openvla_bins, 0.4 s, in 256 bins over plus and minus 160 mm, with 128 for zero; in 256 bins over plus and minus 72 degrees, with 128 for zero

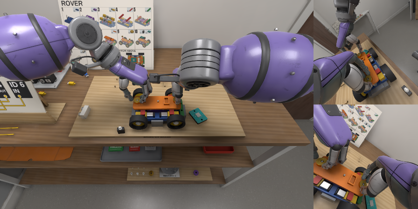R 67 -25 474, 0 64 76, 5 -76 64, 17, tips 15 29 124, 24 61 124, 6 60 125, -10 42 56. L -65 -22 473, -1 64 76, -100 -2 0, 19, tips 16 -28 124, 24 -62 126, 6 -62 126, -10 -41 58. Base. Head 0 50. Camera 1254, 0 -64 -77

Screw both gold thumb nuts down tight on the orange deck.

128 129 128 128 85 77 82 128 123 128 128 132 128 128 134 128 128 127 133 128 128 128 128 86 78 86 128 131 128 127 121 127 128 122 127 128 129 133 128 128 128 128 128
